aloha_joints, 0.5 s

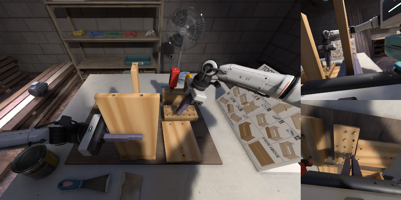R joints 85 37 -91 78 -79 73 129, 548 -151 82, 1 31 -95, -100 0 0, 6. L joints 76 63 -111 115 14 41 46, 353 37 192, -1 -100 0, -100 1 0, 15. Torso joints 313. Base. Head 0 43. Camera 153 0 528, 73 0 -68, 0 -100 0
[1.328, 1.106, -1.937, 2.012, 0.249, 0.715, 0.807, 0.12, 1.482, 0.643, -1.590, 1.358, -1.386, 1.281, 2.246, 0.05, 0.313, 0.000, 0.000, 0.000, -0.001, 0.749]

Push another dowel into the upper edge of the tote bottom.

[1.317, 1.101, -1.937, 2.001, 0.251, 0.720, 0.797, 0.00, 1.492, 0.644, -1.585, 1.358, -1.379, 1.295, 2.248, 0.00, 0.313, 0.000, 0.000, 0.000, 0.002, 0.749]
